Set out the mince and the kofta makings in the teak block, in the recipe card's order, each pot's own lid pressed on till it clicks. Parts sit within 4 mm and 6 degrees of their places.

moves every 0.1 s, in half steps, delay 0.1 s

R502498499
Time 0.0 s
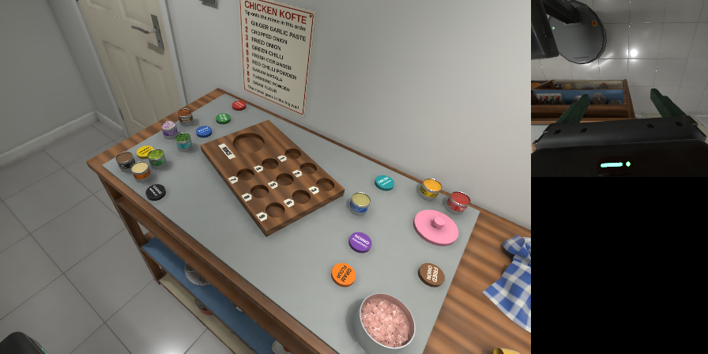C545 R326608361500600500417500556110e369516286

B503498499
R502500499 B512494497
B524488495
B535482493
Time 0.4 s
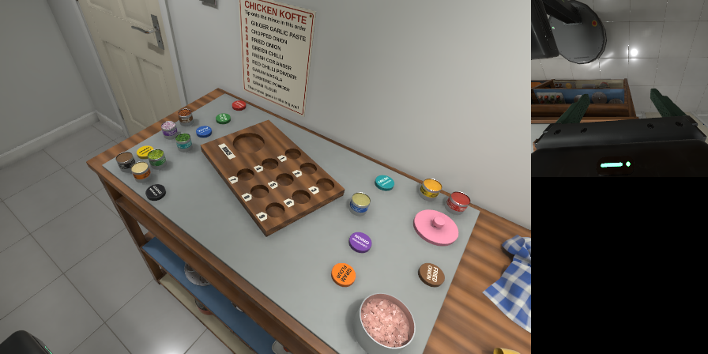C545 R331608363501600500417500556110e374516288

B544476491
B551473489
B556471488
B557470488
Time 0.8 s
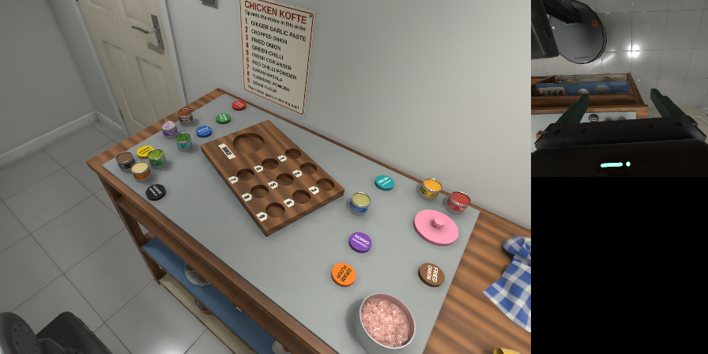C545 R356608376500600500419500559110e396516300

B555471489
B551473489
B544477490
B535481492
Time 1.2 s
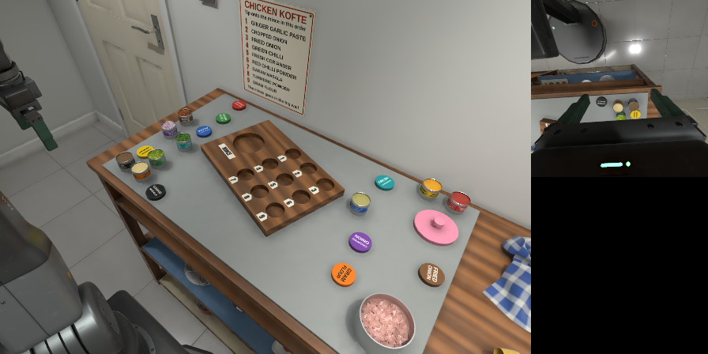C545 R382608389500600500421500561110e419517311

B525487495
B513493498
hold
hold
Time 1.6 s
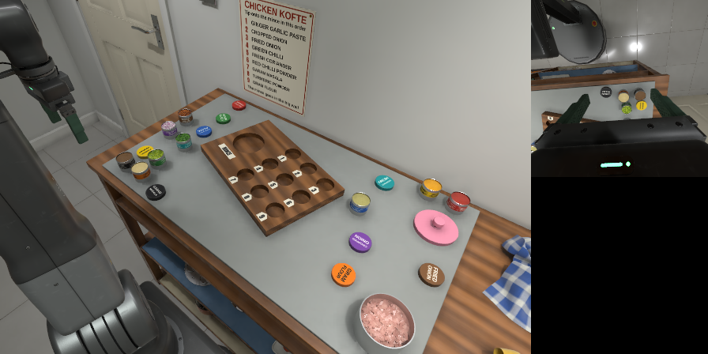C545 R390608392500600500422500562110e427516314

hold
hold
hold
hold
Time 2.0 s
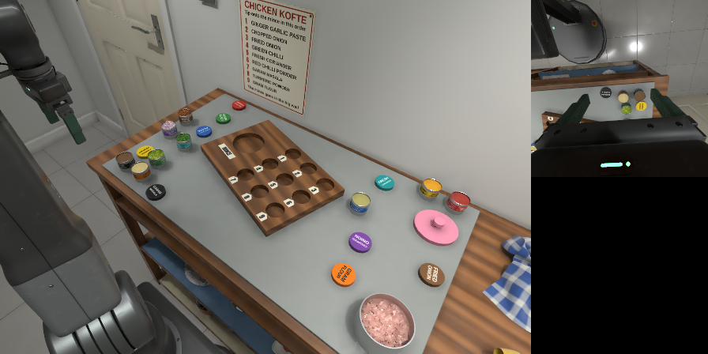C545 R389608392500600500422500562110e426517314

R505498498
R517496490500502500500
R538496481502504499500
R565502469502506499500
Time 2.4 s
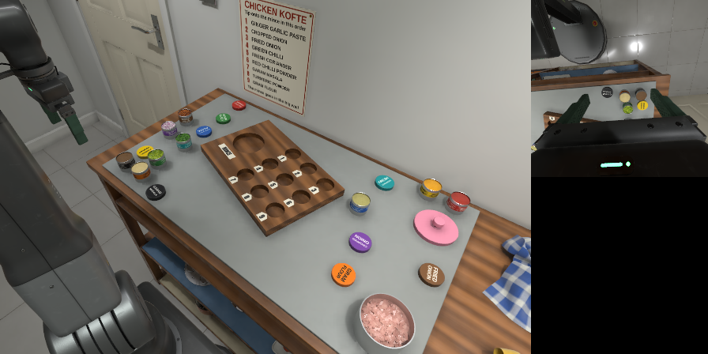C545 R393608390500600500422500563110e429516311

R586510457502508499500
R597516453502510499500
R599518452503510497500
R597520453503510497500
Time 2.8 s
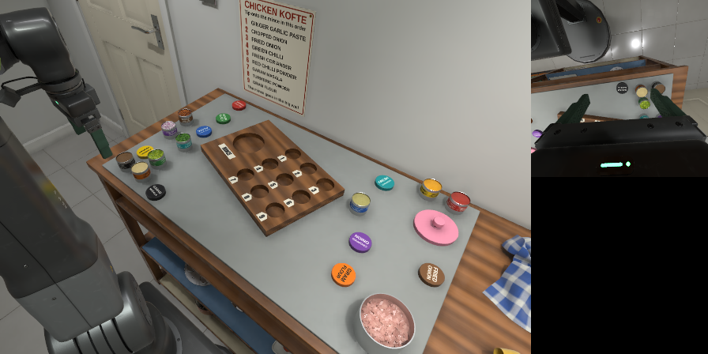C545 R412611381501600502427500568110e438514300

R597520453501510497500
R599520452501510497500
R600520454501510497500
R597522453503510497500
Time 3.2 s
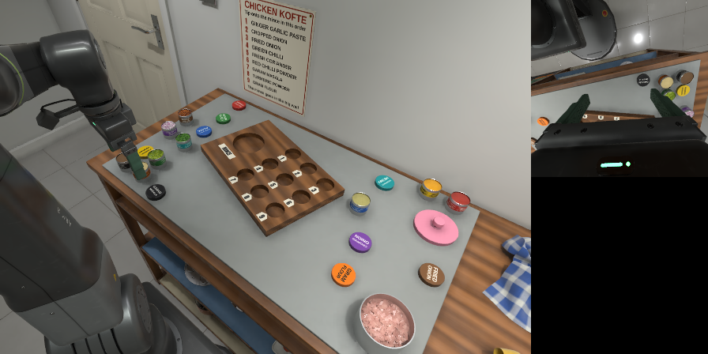C545 R433615371502600503432499573110e443513288

R597522453502510495500
R599520452500510496500
R600520454501510497500
R598522454503510497500
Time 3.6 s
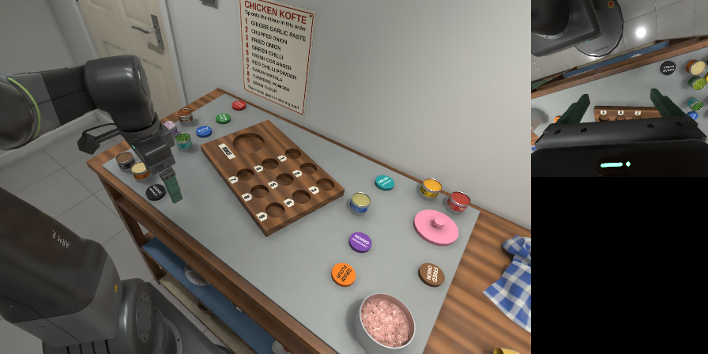C545 R456621359504600504438499579110e443514279

R598522454502510495500
R598522454500510496500
R600520454500510496500
R600520454500510496500
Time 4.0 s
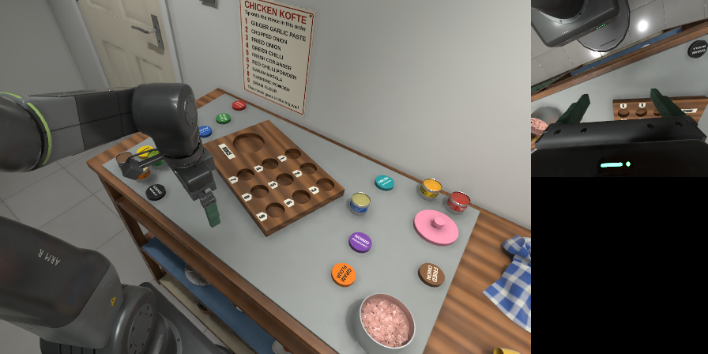C545 R474625350506600505444499583110e438514278

R600522454500510496500
R601522455500510496500
R601522455502510495500
R600522454500510496500
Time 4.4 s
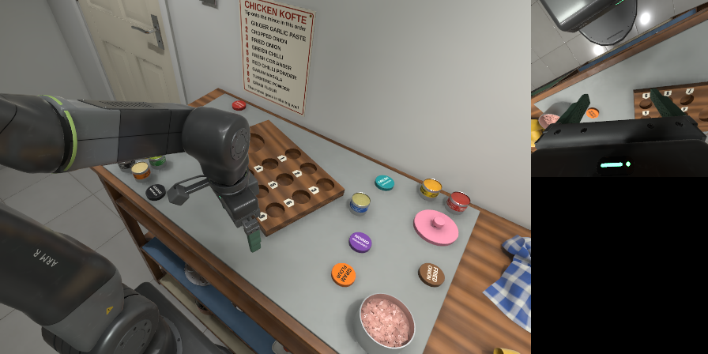C545 R497630339509599506451499587110e438514287

R600522454500510496500
R601520455500510496500
R600520454500510496500
R600522454500510496500
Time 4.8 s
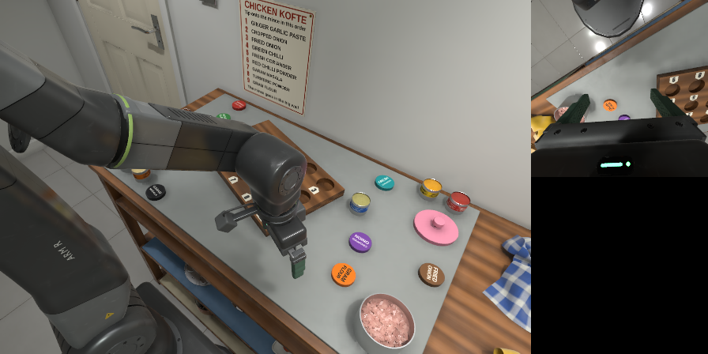C545 R515634330510599506456499590110e447514297

R600522454500510496500
R602522453499510494500
R602522453499510494500
R600522454500510496500
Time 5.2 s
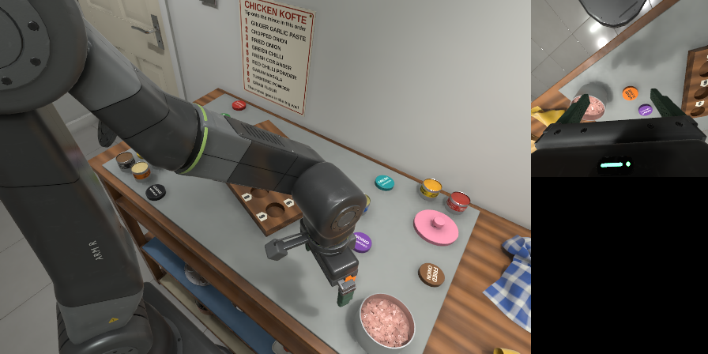C545 R536639319513599506463500593110e463516303

R600522454500510496500
R598526454500510496500
R591528458498508496500
R571528467499506498500
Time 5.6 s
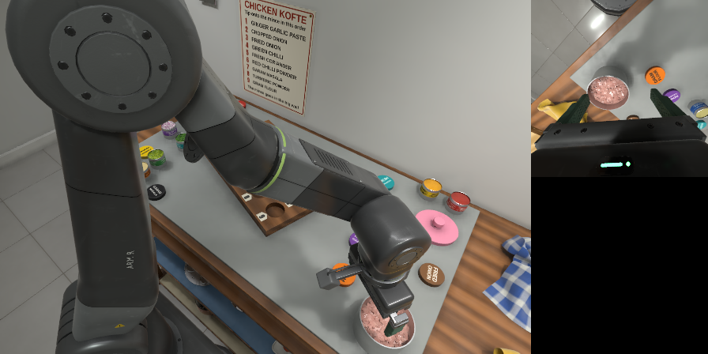C545 R556644309516599505469500595110e481521304

R546524480499506498500
R522512490
R505502498
hold
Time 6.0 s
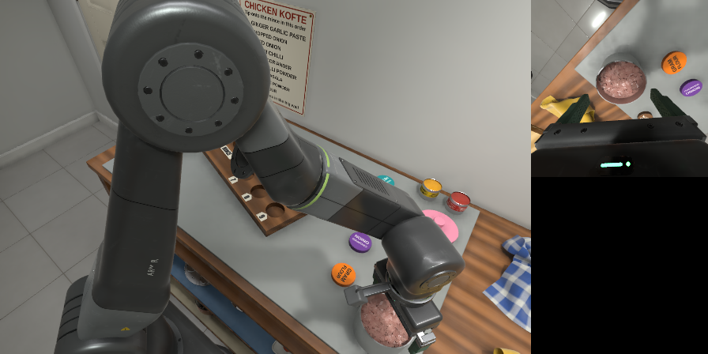C545 R563648306516599505472500596110e488524304

hold
hold
hold
R496498502
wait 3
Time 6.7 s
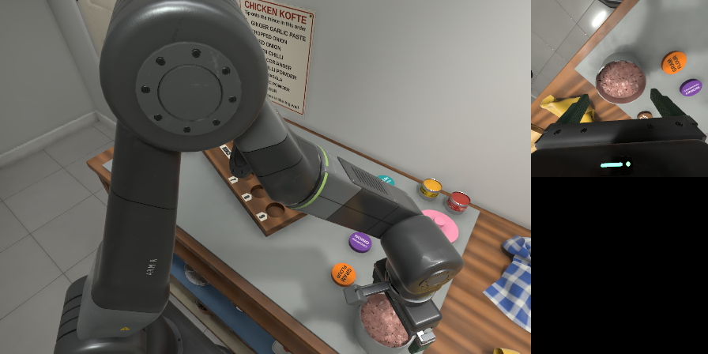C545 R563648307516599505472500596110e487524304

R493516503
R491534504
R493550503
R496556502
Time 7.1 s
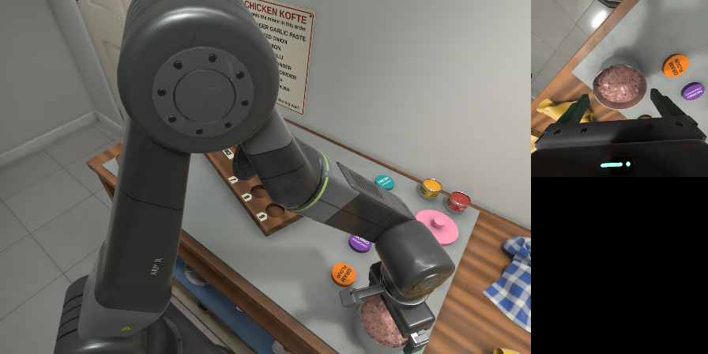C545 R562656307516599504472500596110e491526306

R496552502
R498538501502500499481
R497522499
R497508499
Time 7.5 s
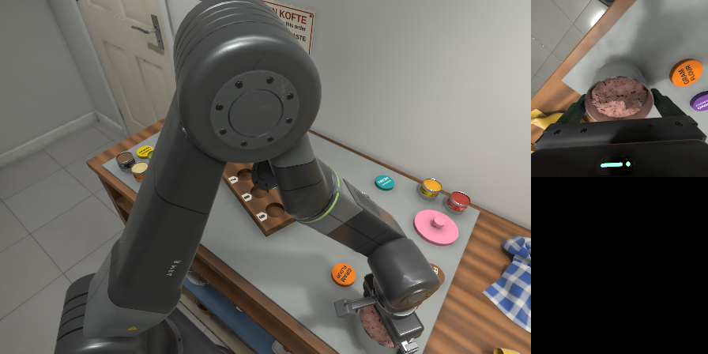C545 R562663307516599505472500596110e497530307

R497502499
hold
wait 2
R498494501
R498488501
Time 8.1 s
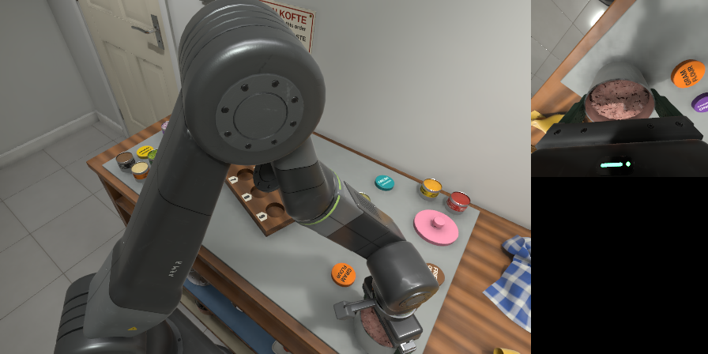C545 R562663307516599505472500596103e498530307

R498476501
R497464499
R497446499
R497432499
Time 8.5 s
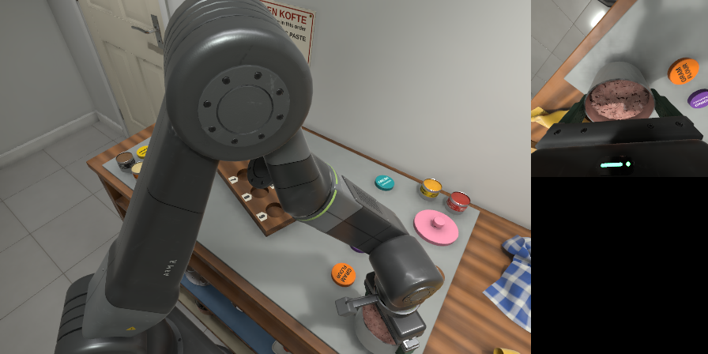C545 R562655307516599505472500596103e493527306

R496438502
R496456502
R498478501
R499490498
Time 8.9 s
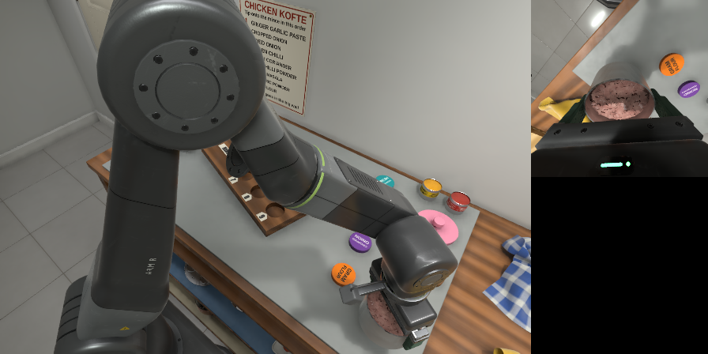C545 R561648307516599505472500596103e486524304

hold
hold
R488490518499496498500
R478484538499494498500
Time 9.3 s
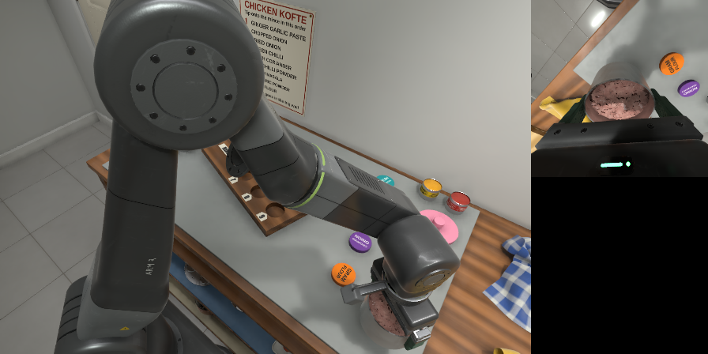C545 R561647308517598505471500596103e486523305

R463484565500490500500
R454490584500486500500
R448494595500484500500
R445496599500484500500
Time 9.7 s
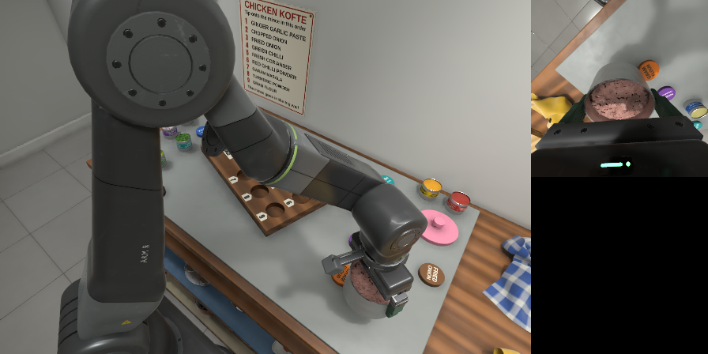C545 R553646325516598506462501593103e479521310

R445496599500484500500
R448498600503484501500
R448498600503484501500
R448498600500484500500
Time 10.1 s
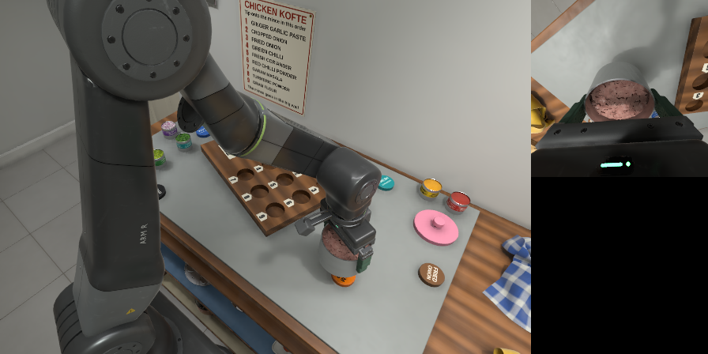C545 R542646346515599508452500588103e474521317

R445498599500482500500
R445498599502482499500
R447498598502484499500
R448498600501484502500
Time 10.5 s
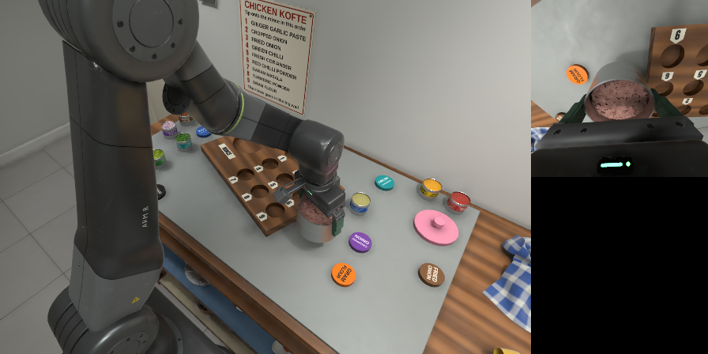C545 R530646370514598510440501580103e469522325

R448500600501484502500
R447498598502484499500
R447498598502482499500
R448498600500482500500
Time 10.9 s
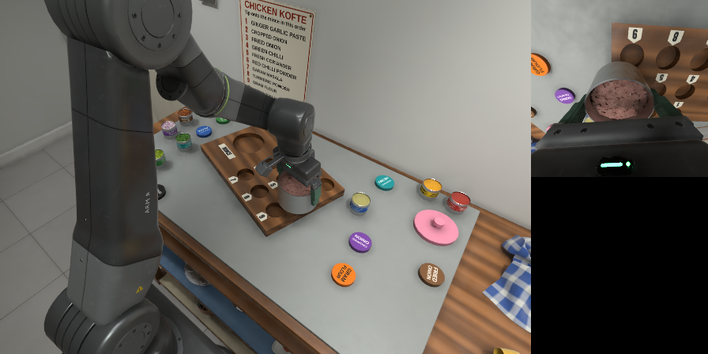C545 R520647389513598512432501573103e466525334

R450498599500484500500
R450498599503484501500
R447498598503484501500
R447498598500484500500
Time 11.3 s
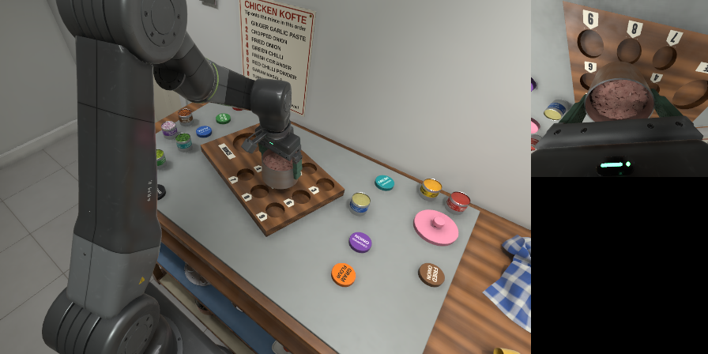C545 R510647411511598513424500565103e463529345

R449498597500484500500
R449498597502484499500
R449498597502484499500
R449500597501482502500
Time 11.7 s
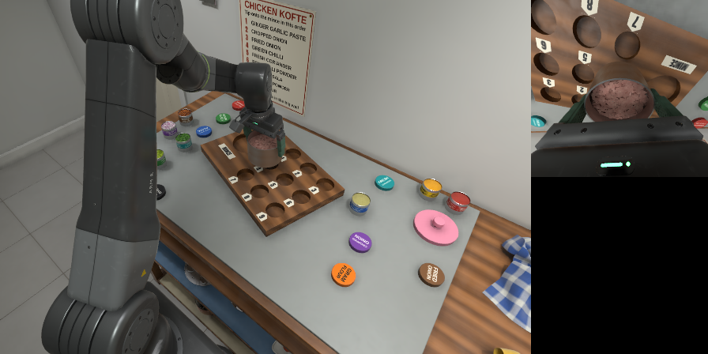C545 R497648435510599514416501554103e458536357

R450502594501484502500
R454504588502484499500
R463508569502488499500
R476510544502492499500
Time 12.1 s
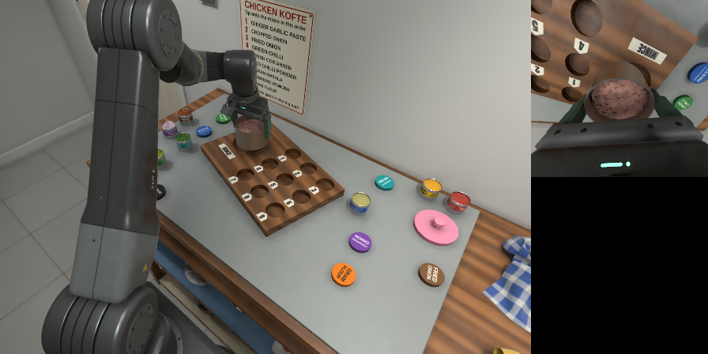C545 R489650451508599515411501545103e455545368

R489506520
hold
R501494497501500502500
hold
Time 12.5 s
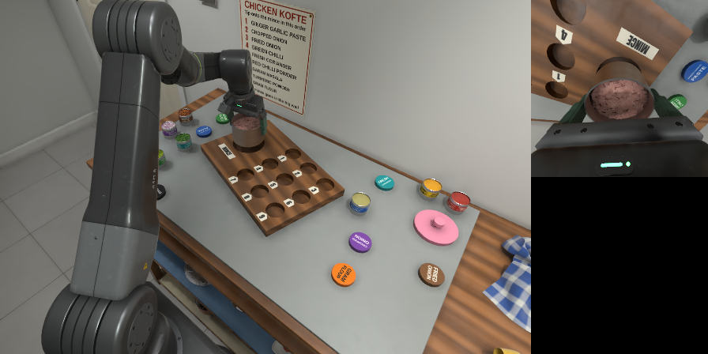C545 R488651454508598515410500544103e454546370

hold
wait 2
R502494495
R503494492
hold
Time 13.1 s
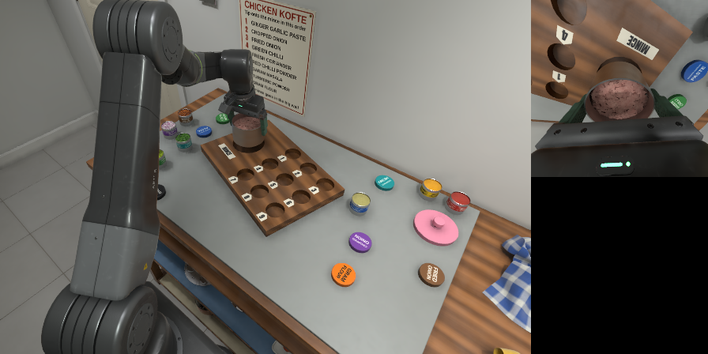C545 R488651453507599515410500544103e455546369

hold
hold
R497508499
R496522500
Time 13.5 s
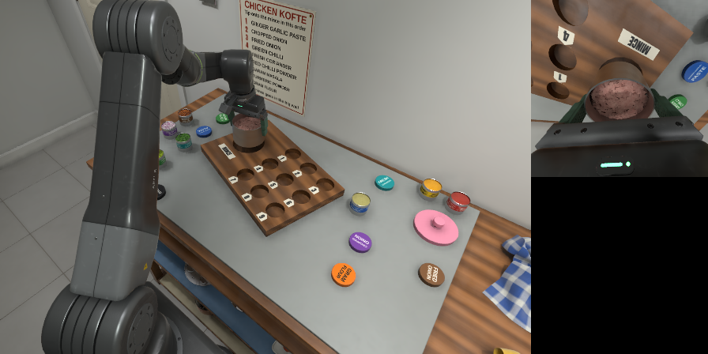C545 R488652453507599515410500544103e455547370

R497528499
R499526498
R500522496
R500522496500500500514
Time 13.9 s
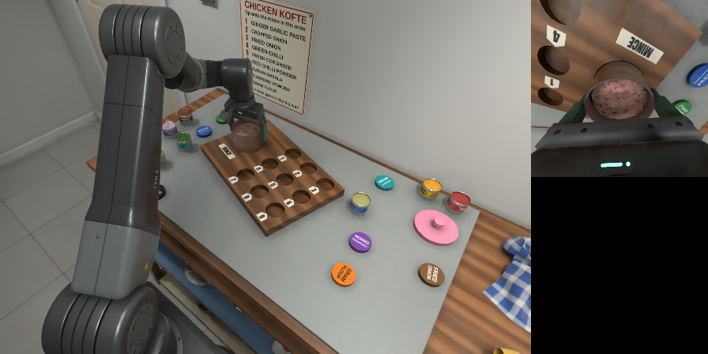C545 R488659454507599515410500544103e455549372

R500514496
hold
R499498498
hold
hold
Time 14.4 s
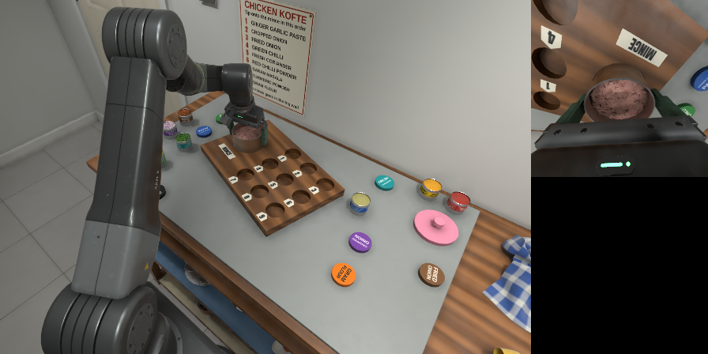C545 R487661454508599515410500544110e455550373

hold
R501478497
R501456497
R503426497
R509410491500502500460
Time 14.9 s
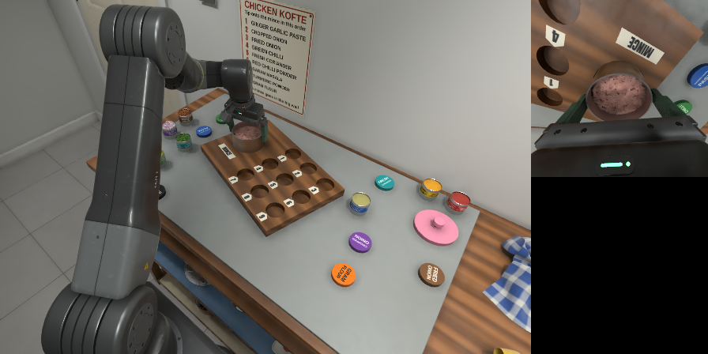C545 R488655454508599515410500544110e455547370

R533416476500504500460
R559442461500506500460
R580474449500508500500
R590498442500510500460
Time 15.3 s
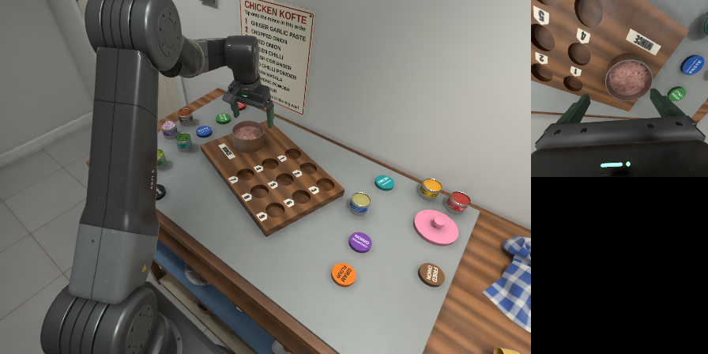C545 R496640448508599515412500547087e459540362

R594508441500512500471
R592510442500512500500
R591508440499510498500
R591508440499510498500
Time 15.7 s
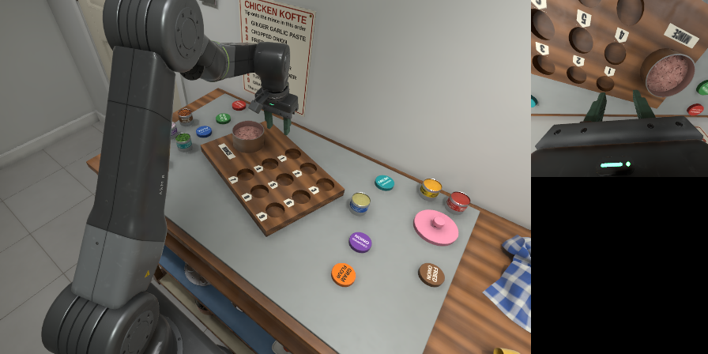C545 R516642436509599515416500554047e468539358

R592508442500510500500
R592510442500510500500
R592510442500512500500
R591510440499512498500
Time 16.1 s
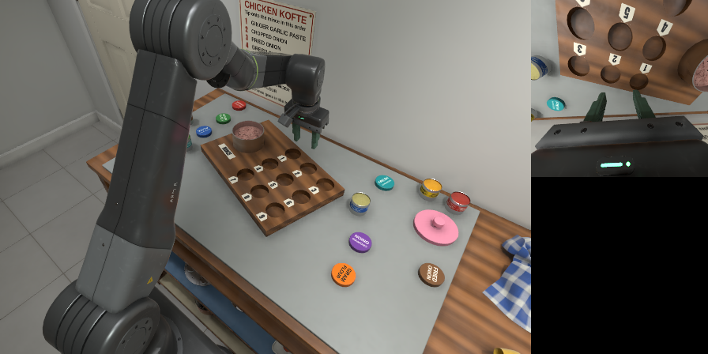C545 R536644423510599514420500560047e478540354

R591508440499510498500
R592508442500510500500
R592508442500510500500
R592510442499510498500
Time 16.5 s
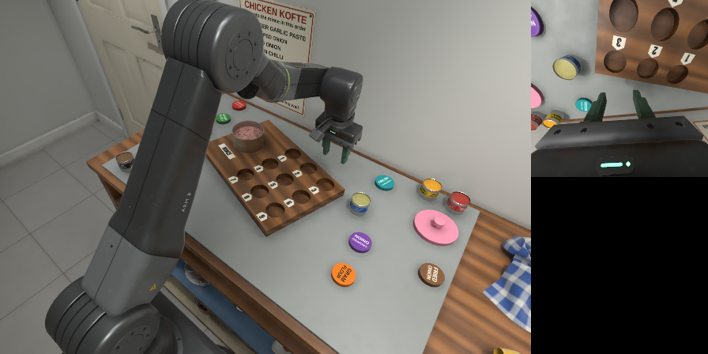C545 R556646411511599513425500566047e489543351

R590508442501512497500
R590508442502512499500
R590510442500510500500
R592508442499510498500
